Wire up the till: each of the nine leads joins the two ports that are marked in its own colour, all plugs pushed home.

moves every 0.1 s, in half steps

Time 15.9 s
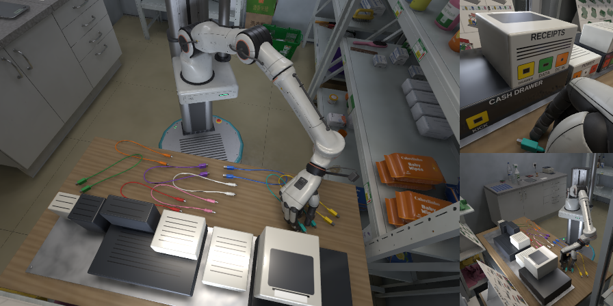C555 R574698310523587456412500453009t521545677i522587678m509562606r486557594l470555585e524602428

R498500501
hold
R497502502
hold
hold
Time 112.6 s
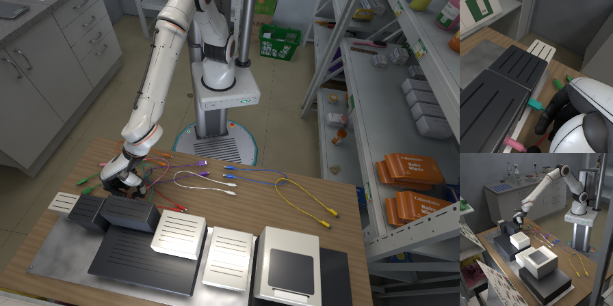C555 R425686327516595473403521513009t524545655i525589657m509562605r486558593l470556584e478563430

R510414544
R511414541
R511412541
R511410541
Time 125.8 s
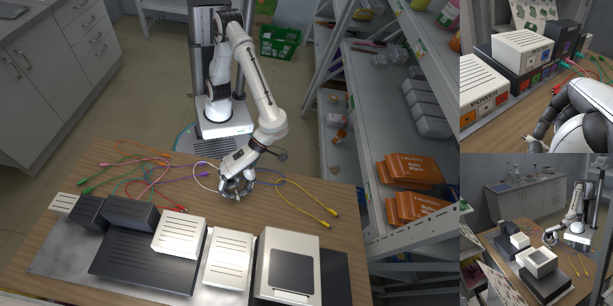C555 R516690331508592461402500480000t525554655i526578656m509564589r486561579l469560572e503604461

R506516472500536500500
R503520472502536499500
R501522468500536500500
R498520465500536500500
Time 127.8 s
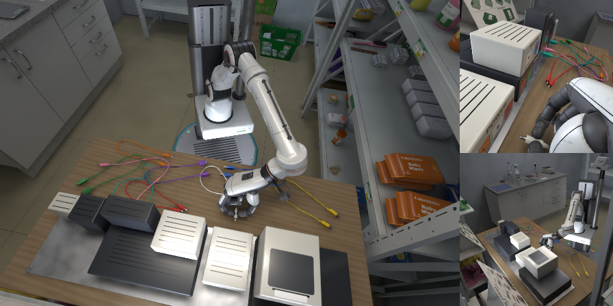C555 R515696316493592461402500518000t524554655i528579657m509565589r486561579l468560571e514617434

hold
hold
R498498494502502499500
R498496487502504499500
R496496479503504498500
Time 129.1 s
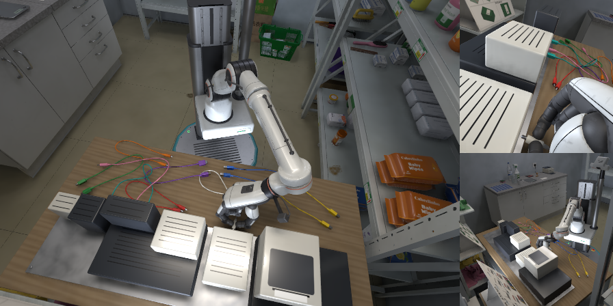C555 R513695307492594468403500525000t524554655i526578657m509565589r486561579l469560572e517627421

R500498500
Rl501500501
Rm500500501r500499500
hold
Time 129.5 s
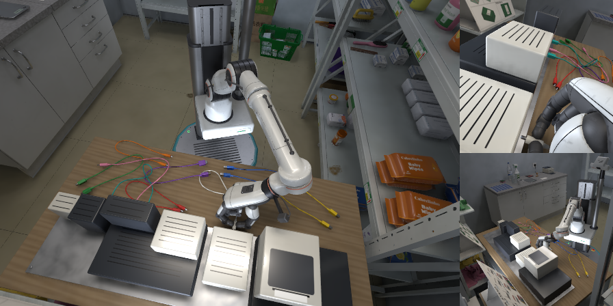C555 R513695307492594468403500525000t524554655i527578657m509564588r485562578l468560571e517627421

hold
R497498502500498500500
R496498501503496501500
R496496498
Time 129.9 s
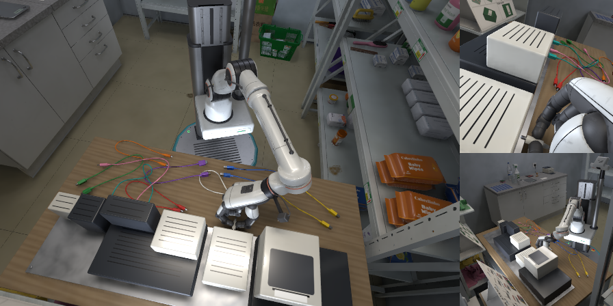C555 R513695307492595468403500523000t524554655i527578657m509565589r485561579l468560572e517627422

R497498495500498500500
R497498495
R498498497
R498498497t501513494i502485491
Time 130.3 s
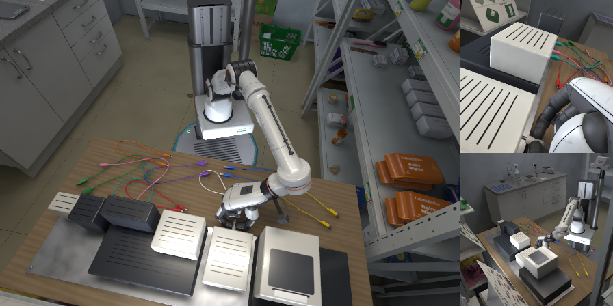C555 R513695306493595468403500522000t524554655i527578657m509565589r485561579l468560572e517627421

Rt502516492i503483489
Rt503518490i504481487
Rt503521489i505478485
Rt504524487i506476483
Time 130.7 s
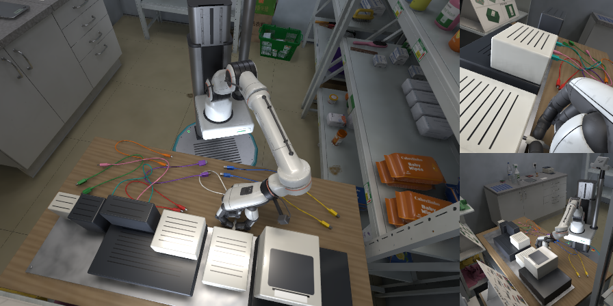C555 R513695306493595468402500522000t524554655i526578657m509565589r485561579l468560572e517627421

Rt504526485i506474481
hold
hold
R498498501
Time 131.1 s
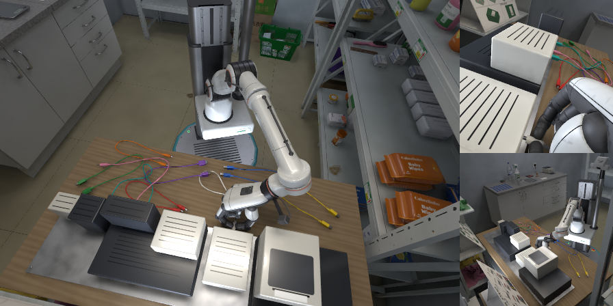C555 R513695305493595468402500522000t524554655i526578657m509565589r485561579l468560572e517627421

Rt504525486i506475482
Rt503521489i505478485m500500498r500501499l500501499
R497498499t502516492i504482488m500501497r500502497l500501498
R498498497502502499500t502512494i503486491
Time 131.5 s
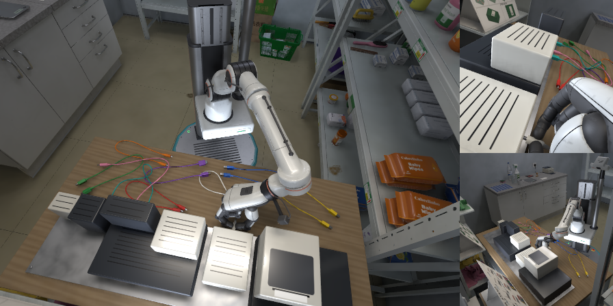C555 R513695305493595469403500522000t524554655i526578657m509565586r486562577l468561570e517627421

R498498494t502513493i503485490m500500501r500500499l501500500
R497498492502502499500t502516492i504482488r500499501l501499501
R497498492t503519490i505480486m500499502l501499502
Rt503522488i505477484r500500501
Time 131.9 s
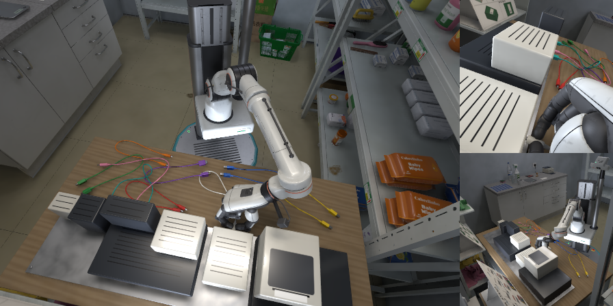C555 R513695305493595470403500524000t523554655i526578657m509564588r486561578l468560571e517630419

Rt504524487i506475482
Rt504526486i506474481
hold
Rm500500501
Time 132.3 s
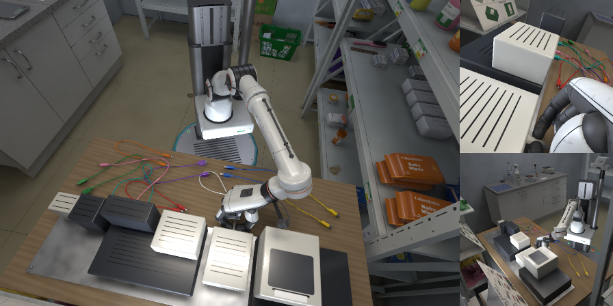C555 R513695304493595470403500524000t523554655i526578657m509564588r486562579l468560572e517630418

hold
hold
R499498498503500501500
R498498497504500499500
R498498497506500498500
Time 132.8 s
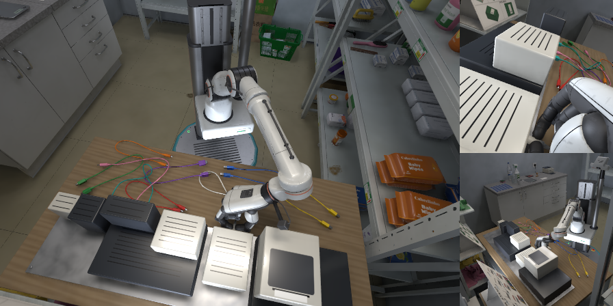C555 R513695304493595471403500524000t523554655i526579657m509564589r486562579l468560572e517631417

R498496497
hold
hold
R499498498
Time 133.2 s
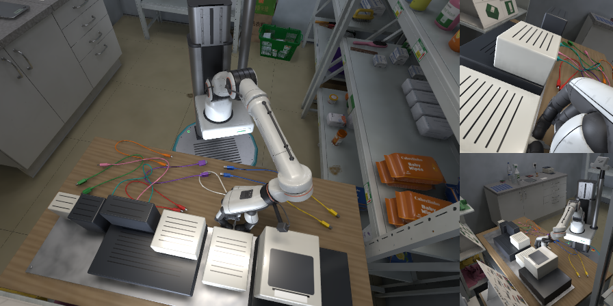C555 R513695304493596473403500524000t523554655i526579657m509564589r486562579l468560572e517632416

hold
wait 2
R498498494
R497498492
R497498492
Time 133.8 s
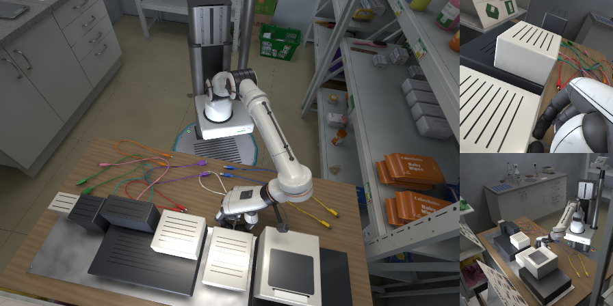C555 R513695304493596473403500524000t522554655i526579657m509564589r486562579l468560572e517633416

R497498492
hold
hold
R499498496t505519490i505479485
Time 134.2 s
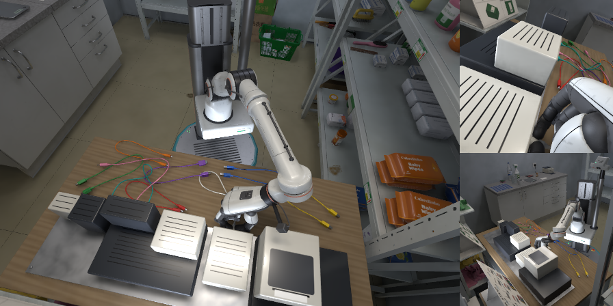C555 R513695303493596473403500524000t522554655i526579657m509564589r486562579l468560572e517633416

R500498500t502507497i502492496
Rt500499500i500501500
Rt500499500
Rt500498500i499502500
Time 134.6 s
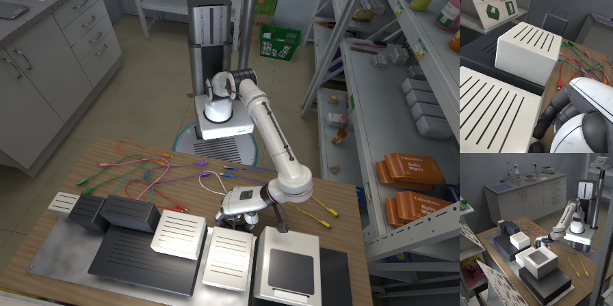C555 R513695303493596473403500524000t521553655i526580657m509564589r486562579l468560572e517632416

R500500500502500499500t500497500i499502500
Rt500494500i499506500m500499502r500499502l500499502
Rt502493500i499509499m500499508l502496504
Ri499507499m500499508r500497508l501498505
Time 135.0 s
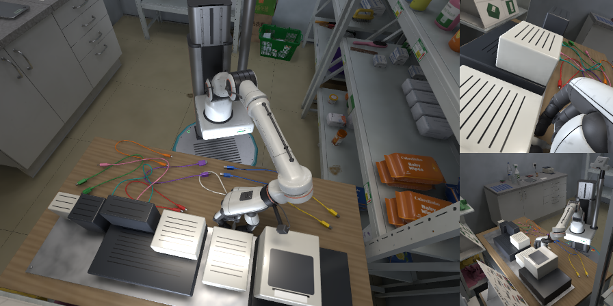C555 R513695303493596474403500524006t522548655i525586657m509563592r486561581l468558573e517633415

Rt502498500i500502500m500500509r500498505l501498508
Rm500499508r500498509l501499507
Rt501500500m500498506r500499507l501499505
Rm500499504r500499506
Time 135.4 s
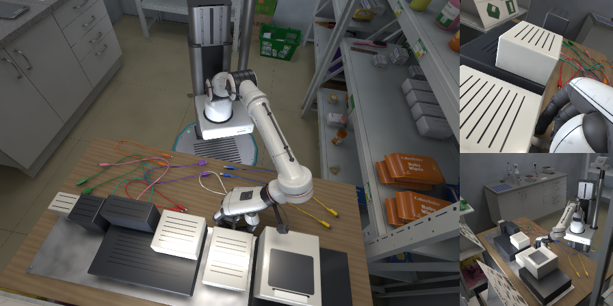C555 R513695303493596474403500524008t524545655i525589657m509561604r486558591l470555582e517633415

Rl501500502
R497498502
Rr500500501l500500502
Rl500500501
Rm499500501
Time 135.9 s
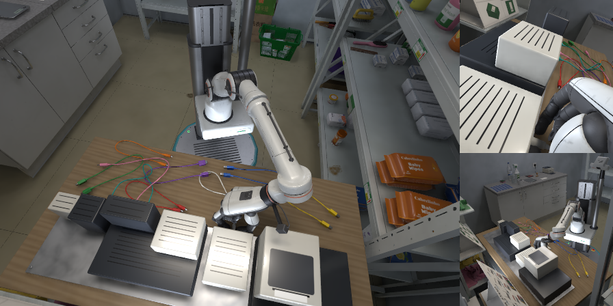C555 R512695303493596474403500524008t524545655i525589657m509561605r486557594l470555585e517633415

hold
hold
R501478516
R505458533
R510446554
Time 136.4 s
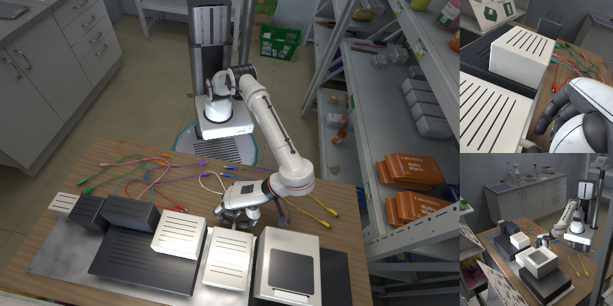C555 R513690308494596473403500524008t524545655i525589657m508561605r486557594l470555585e517630418

R511450570
R511458582
R514466589
R515474591503500501500
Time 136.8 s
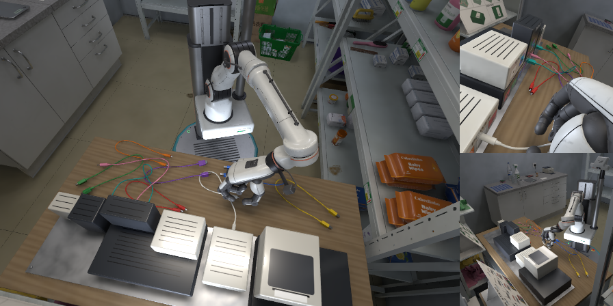C555 R517681325494596472403500523008t524545655i525589657m508561605r486557594l470555585e514617433

R515476591
R513476592
R513478588
R509484571
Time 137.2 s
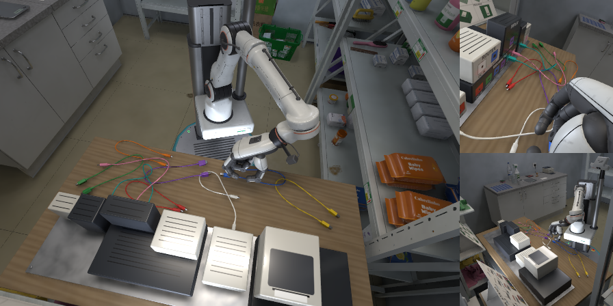C555 R520676344494596472403500523008t524545655i525589657m508561605r486557594l470555585e511609449

R507490550
R502496525
R501498509
hold
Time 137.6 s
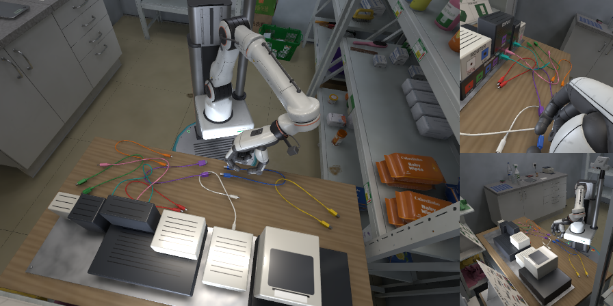C555 R521676348494596473403500523008t524545655i525589657m508561605r486557594l470555585e509607454

hold
hold
hold
R498494501
R498482501e500482500
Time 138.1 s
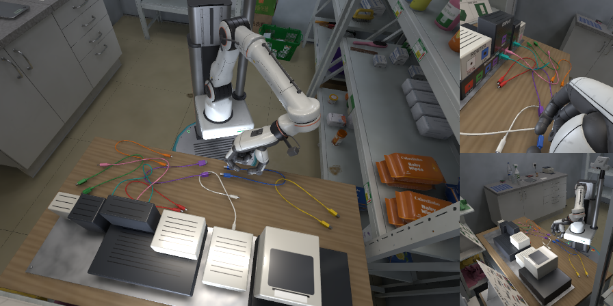C555 R521675348493596474403500523008t524545655i525589657m508561605r486557594l470555585e510607453

R498464501e500464500
R498452501e500456500
R498448501e500458500
R498448501e500458500
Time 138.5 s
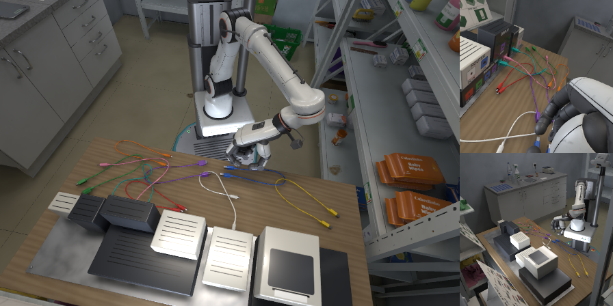C555 R521666348493596474403500524008t524545655i525589657m508561605r486557594l470555585e510598453

R498458501e500458500
R498474501e502462499
hold
hold
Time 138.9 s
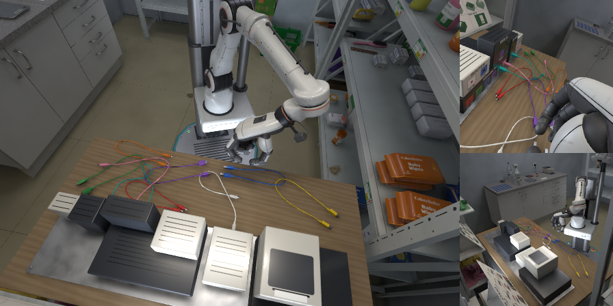C555 R521660348493596474403500523008t524545655i525589657m508561605r486557594l470555585e510591453

hold
hold
hold
B502502500
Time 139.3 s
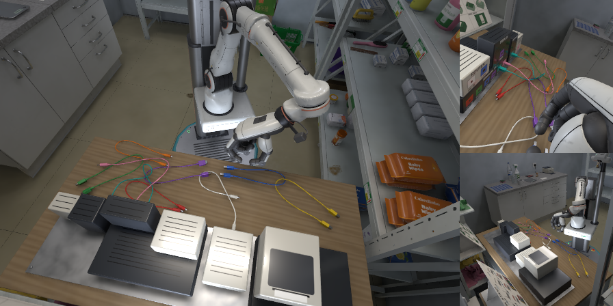C555 R521660348493596474403500523008t524545655i525589657m508561605r486557594l470555585e510592453

B508510500
B517521500
R503500501 B525532500
B532540500
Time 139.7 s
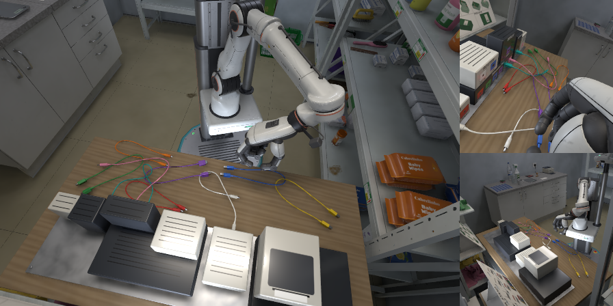C555 R532660343494596474403500523008t524545655i525589657m508561605r486557594l470555585e519591449

B536545500
B537546499
B536545499
B532540500
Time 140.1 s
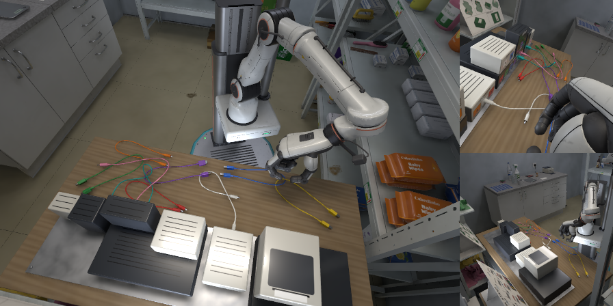C555 R555661332493596474403500524008t524545655i525589657m508561605r486557594l470555585e542591438

B525531500
B517521500
B508510500
hold
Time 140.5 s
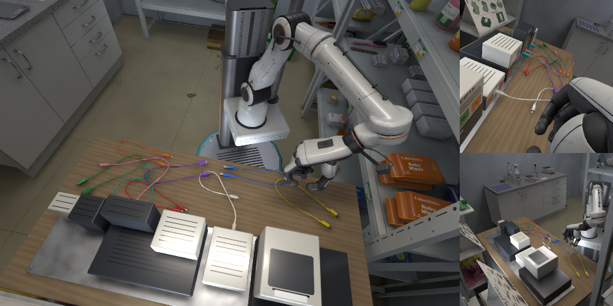C555 R564660328493596474403499524008t524545655i525589657m508561605r486557594l470555585e553591433

hold
hold
hold
hold
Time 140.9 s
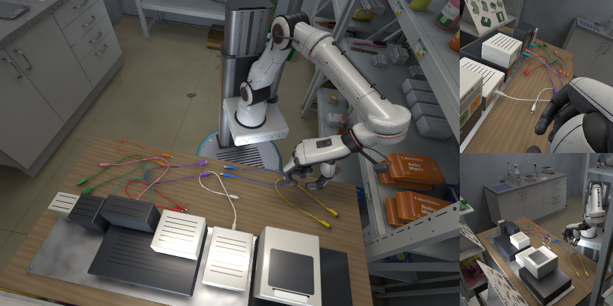C555 R564660328493596474403500524008t524545655i525589657m508561605r486557594l470555585e553592433

hold
R479506504500492500500t500499500
R460516508499482498500
R447520511496472498500
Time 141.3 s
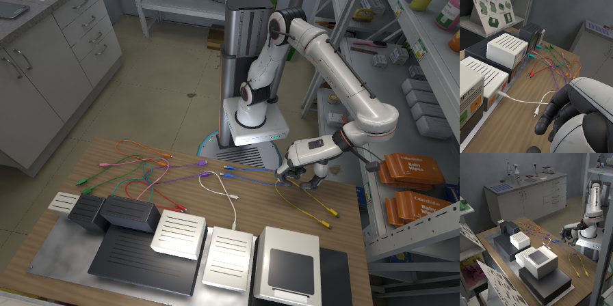C555 R559663329496596473401500515009t524545655i525589657m508561605r486557594l470555585e550590437

R444520513496468498500
R444520513496466498500
R446518512497464499500
R447518511497464499500
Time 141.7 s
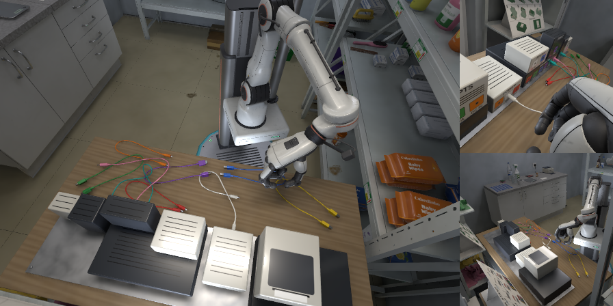C555 R548668331505596472401502488009t524544655i525589657m508561605r486557594l470555585e542587451

R449516510497466499500
R453516510496466498500
R456514510496466498500
R453514510496464501500
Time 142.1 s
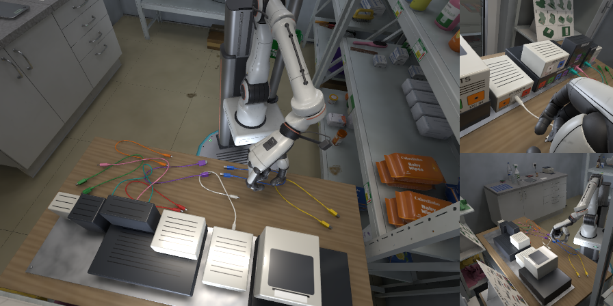C555 R539672333514595473407503463009t524544655i525589657m508561605r486557594l470555585e537586464

R455514508496464501500
R455516508496466498500
R457516507496466498500
R458514509494466499500
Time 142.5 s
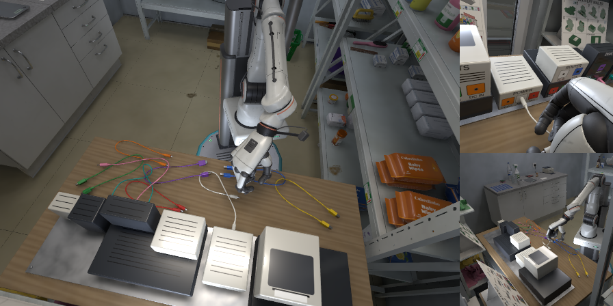C555 R530676334523594476420504440009t524544655i525589657m508561605r486557594l470555585e538587473

R458514509494466499500
R461512507497470499500
R465510504497474499500
R469510504496476501500
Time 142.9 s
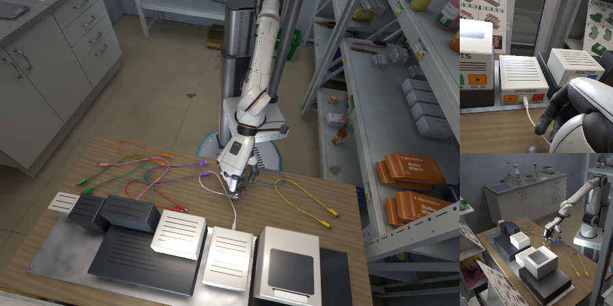C555 R522679336528594480435503424009t524544655i525589657m508561605r486557594l470555585e541588474

R469510504496478501500
R472510504497480499500
R472512504499480498500
R469514504497478499500
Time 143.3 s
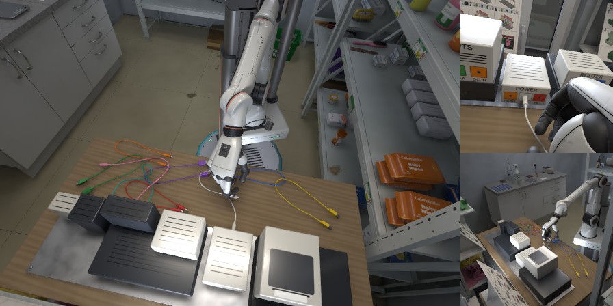C555 R516681337532593483448502415009t524544655i525589657m508561605r486557594l470555585e543587471

R469514504497476499500
R465516504497474499500
R460522505496472498500
R456534506496470498500
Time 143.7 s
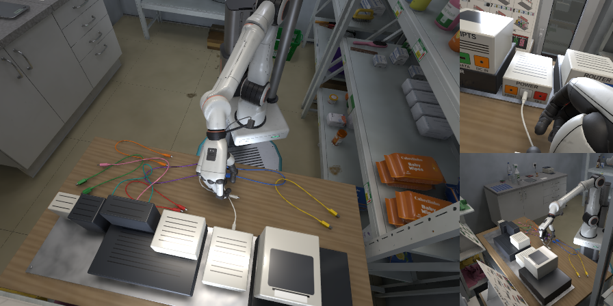C555 R509686338536593488466501406009t524544655i525589657m508561605r486557594l470555585e540586463

R456540506496468498500
R469542504497478499500
R485540503498488501500
R498524504
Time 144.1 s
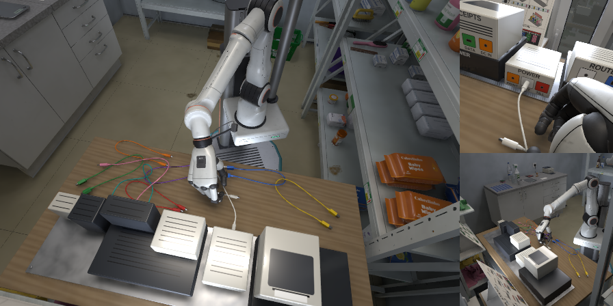C555 R503695339538592492480500402009t524544655i525589657m508561605r486557594l470555585e533587452

R501508502
hold
hold
R501500502
R503500501
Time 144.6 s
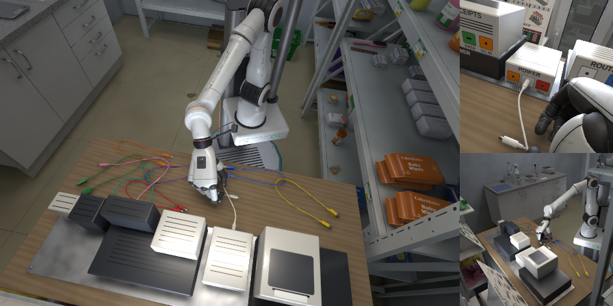C555 R503695339538592492480500402009t524544655i525589657m508561605r486557594l470555585e533587451

R518502498
R534508494
R545518492
R544528490
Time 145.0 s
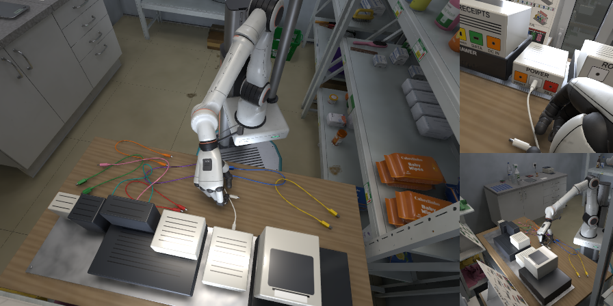C555 R508696338538592492480500402009t524544655i525589657m508561605r486557594l470555585e534587452

R527534494
R509534499
R501524502
R501514502
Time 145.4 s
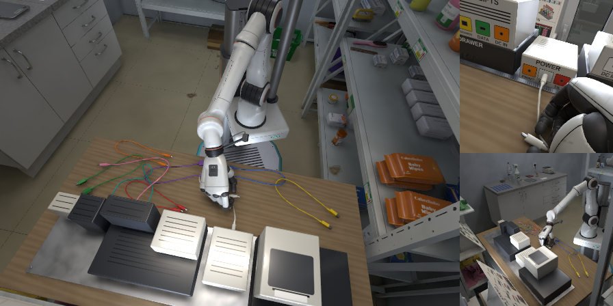C555 R513703337538592492480500402009t524544655i525589656m508561605r486557594l470555585e533587449

R499508503
R499508503
Ri499500501
R501508504
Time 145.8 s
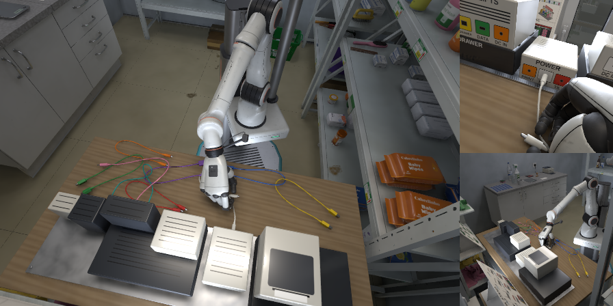C555 R513704337537592492480499402009t524544655i525588656m508561605r486557594l470555585e533587449

hold
hold
Rt500505500i499501501
hold
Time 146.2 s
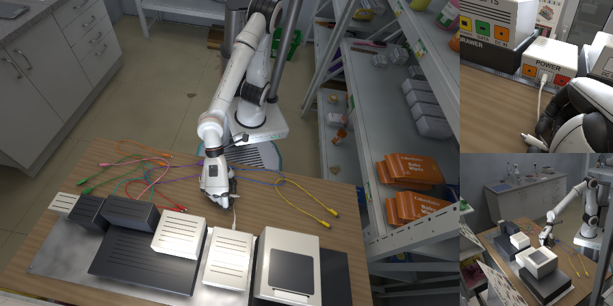C555 R513704337537592491480499402007t524547655i525588655m508561605r486557594l470555585e533587449

hold
Rt500503500
Ri499501501
Rt500502500
